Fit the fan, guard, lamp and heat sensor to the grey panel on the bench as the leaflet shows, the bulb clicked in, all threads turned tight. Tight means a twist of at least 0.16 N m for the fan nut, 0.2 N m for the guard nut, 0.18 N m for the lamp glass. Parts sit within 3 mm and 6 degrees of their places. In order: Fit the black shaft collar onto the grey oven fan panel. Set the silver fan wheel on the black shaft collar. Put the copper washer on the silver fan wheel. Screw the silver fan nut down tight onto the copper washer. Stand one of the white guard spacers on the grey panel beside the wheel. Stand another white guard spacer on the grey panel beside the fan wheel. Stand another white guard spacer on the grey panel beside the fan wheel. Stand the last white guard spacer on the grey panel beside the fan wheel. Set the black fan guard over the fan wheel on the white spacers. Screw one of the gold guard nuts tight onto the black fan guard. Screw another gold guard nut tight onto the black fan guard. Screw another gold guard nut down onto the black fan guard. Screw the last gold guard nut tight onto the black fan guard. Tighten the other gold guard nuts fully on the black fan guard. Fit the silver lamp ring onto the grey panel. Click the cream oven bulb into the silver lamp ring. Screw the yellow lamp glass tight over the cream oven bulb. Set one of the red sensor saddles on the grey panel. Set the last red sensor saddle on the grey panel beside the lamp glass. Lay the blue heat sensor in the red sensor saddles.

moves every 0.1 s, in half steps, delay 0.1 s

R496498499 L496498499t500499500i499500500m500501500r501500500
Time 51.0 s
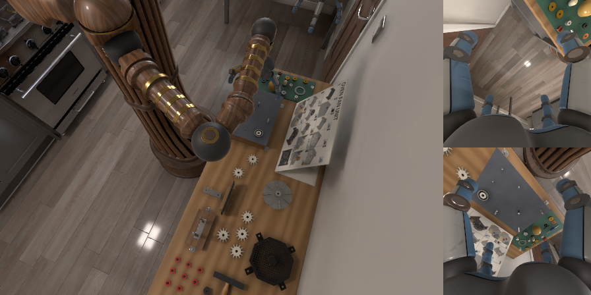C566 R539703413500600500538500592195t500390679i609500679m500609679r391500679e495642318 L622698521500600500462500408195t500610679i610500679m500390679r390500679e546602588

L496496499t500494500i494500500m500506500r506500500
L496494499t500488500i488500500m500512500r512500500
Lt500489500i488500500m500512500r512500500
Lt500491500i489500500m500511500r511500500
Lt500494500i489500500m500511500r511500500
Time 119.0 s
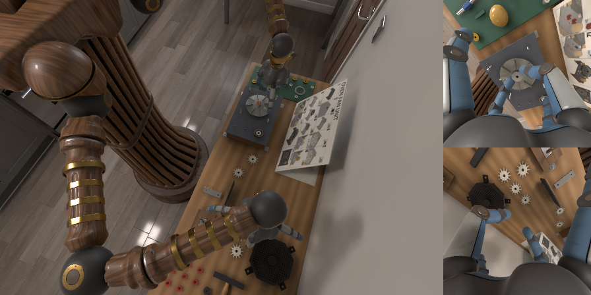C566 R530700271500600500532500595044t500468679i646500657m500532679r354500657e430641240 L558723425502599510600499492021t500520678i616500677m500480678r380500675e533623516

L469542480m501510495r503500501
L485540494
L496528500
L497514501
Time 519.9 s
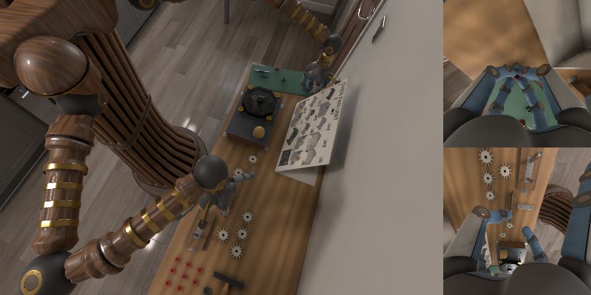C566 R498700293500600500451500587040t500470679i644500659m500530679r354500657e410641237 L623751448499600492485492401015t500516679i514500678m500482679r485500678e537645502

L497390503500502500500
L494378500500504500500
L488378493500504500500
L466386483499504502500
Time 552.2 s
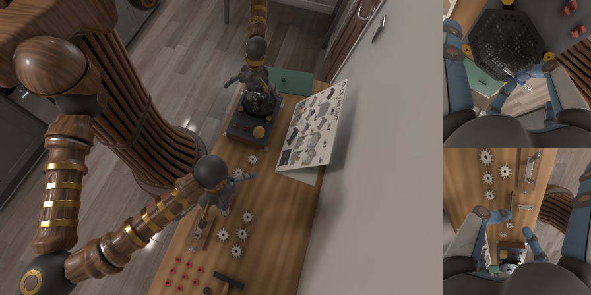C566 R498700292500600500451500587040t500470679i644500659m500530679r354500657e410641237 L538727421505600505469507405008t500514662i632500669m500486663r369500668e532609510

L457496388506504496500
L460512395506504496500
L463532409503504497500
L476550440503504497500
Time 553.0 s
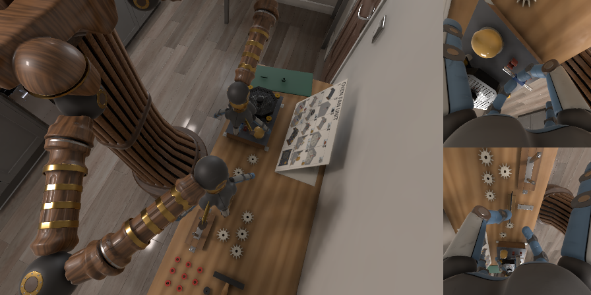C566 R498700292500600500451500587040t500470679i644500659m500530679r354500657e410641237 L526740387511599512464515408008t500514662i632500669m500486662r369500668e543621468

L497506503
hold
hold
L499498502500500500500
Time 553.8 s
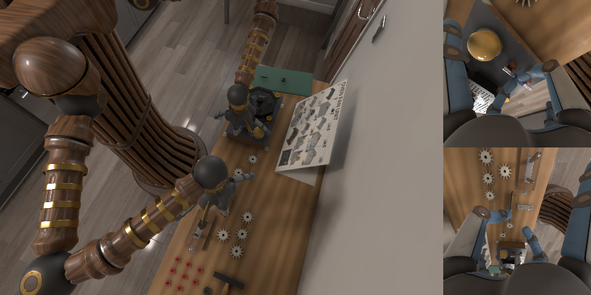C566 R498700292500600500451500587040t500470679i644500659m500530679r354500657e410641237 L526741387511599511464515408008t500514662i632500669m500486662r369500668e543622468

L500508504499498502500
L500510504499498502500
L499510504
L499508502
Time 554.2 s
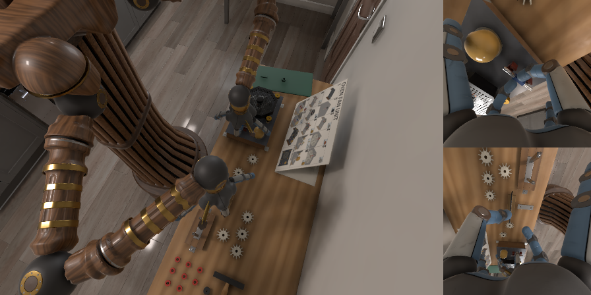C566 R498700292500600500451500587040t500470679i644500659m500530679r354500657e410641237 L527743388509599512465515408008t500514662i632500669m500486662r369500668e543624468

L499508502
L497510503
hold
hold
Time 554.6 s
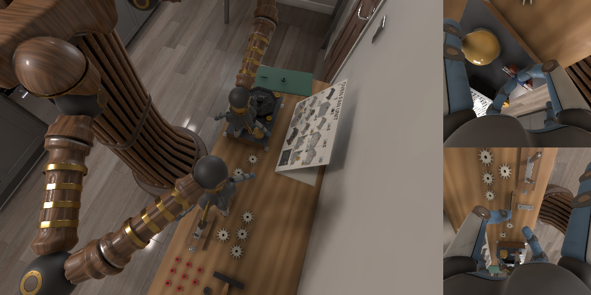C566 R498700292500600500451500587040t500470679i644500659m500530679r354500657e410641237 L527745387510599512465515408008t500514662i633500668m500486662r369500668e543625467

L499502504
hold
Lt500499499i499500501m500502499
Li499500500m500501500
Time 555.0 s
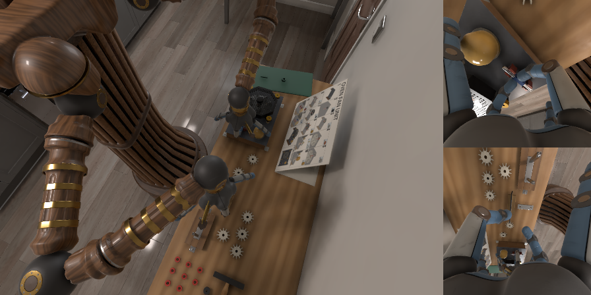C566 R498700292500600500451500587040t500470679i644500659m500530679r354500657e410641237 L527746388510599512465515408008t500514662i634500667m500486662r369500668e543625467

Lt500501500i499500500m500499500
hold
Lt500502500i499500501m500498500
Lt500503500i498500502m500497500
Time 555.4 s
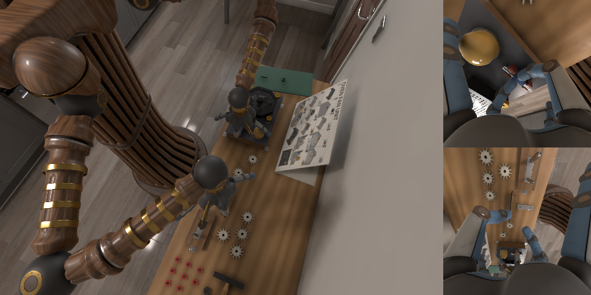C566 R498700292500600500451500587040t500470679i644500659m500530679r354500657e410641237 L527746388510599512465515408009t500514662i634500667m500485663r369500668e543625467

Lt500506500i499500501m500495500r498500499
Li505500496m500495500r492500495
Li507500495r489500493
Li510500492r490500492
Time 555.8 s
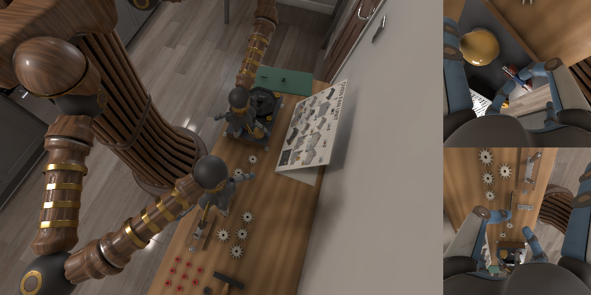C566 R498700292500600500451500587040t500470679i644500659m500530679r354500657e410641237 L527746388510599512465515408019t500520662i635500666m500481662r366500667e543625467

L499496502t500502500m500497500r494500495
L499476504t500508500m500492500r495500496
L498448506t500513501i504500496m500487501r497500497
L495418513497500503500t500512502m500488502r496500496
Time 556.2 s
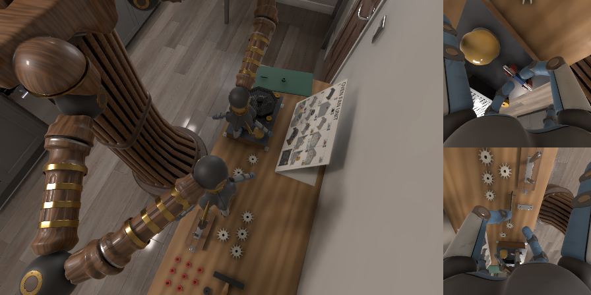C566 R498700292500600500451500587040t500470679i644500659m500530679r354500657e410641237 L527744388509599512465515408026t500523663i642500661m500477662r358500661e543624468

L490398522493500506500r498500498
L485390539491500507500i503500497
L480390552490500509500
L476398557492500510500
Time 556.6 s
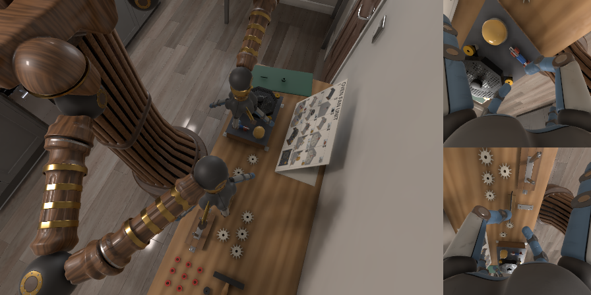C566 R498700292500600500451500587040t500470679i644500659m500530679r354500657e410641237 L525724392507599508464510407049t500535664i642500661m500466664r354500658e540611480

L477406556493500508500i503500497
L482420549493498506500
L483436539495498507500i503500497
L488464527i503500497
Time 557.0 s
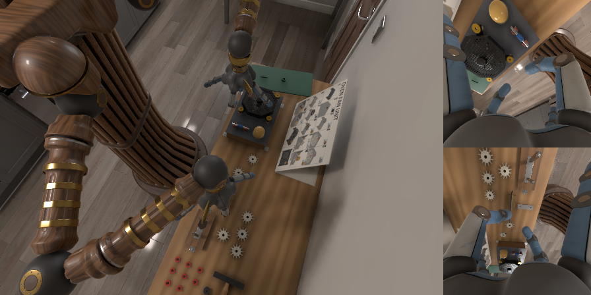C566 R498700293500600500451500587040t500470679i644500659m500530679r354500657e410641237 L520703403502600501464502407050t500535665i641500662m500466664r354500657e533598500

L493490519i503500497
L497504509i506500494
hold
hold
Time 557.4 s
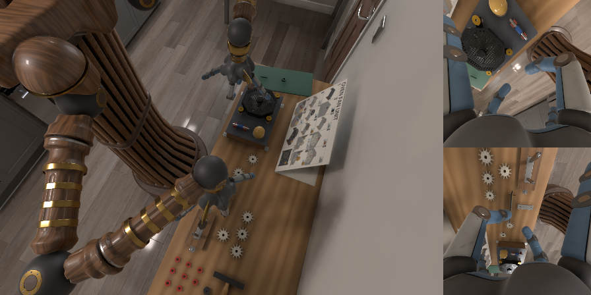C566 R498700292500600500451500587040t500470679i644500659m500530679r354500657e410641237 L519699407499600500464500407050t500535665i639500664m500466664r354500657e530596505

hold
hold
hold
L499500504
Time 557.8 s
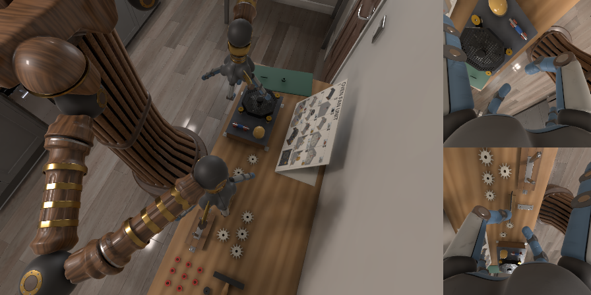C566 R498700292500600500451500587040t500470679i644500659m500530679r354500657e410641237 L519699407499600501464500407050t500535665i640500663m500466664r354500657e530596505

hold
L499500504
hold
hold
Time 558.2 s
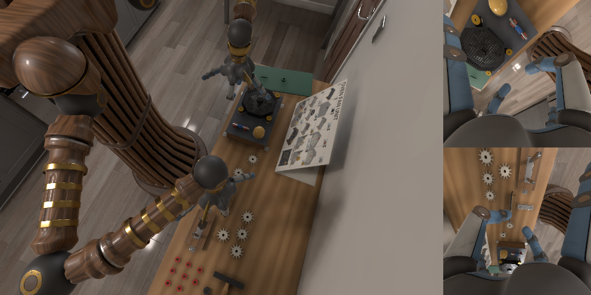C566 R498700292500600500451500587040t500470679i644500659m500530679r354500657e410641237 L519700407499600501464500407050t500535665i640500663m500466664r354500657e530596505

done
